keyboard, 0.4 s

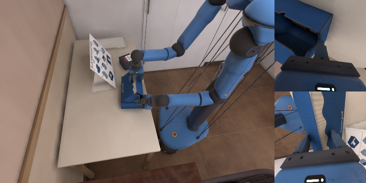R 10 828 712, -1 100 0, -100 -1 -5, 70. L 30 908 568, -62 70 35, -9 39 -92, 0. Base. Camera 1002, 2 80 59, 100 -3 0

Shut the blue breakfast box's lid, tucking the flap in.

R> d6 f13 j10 x20 L> r1 e1
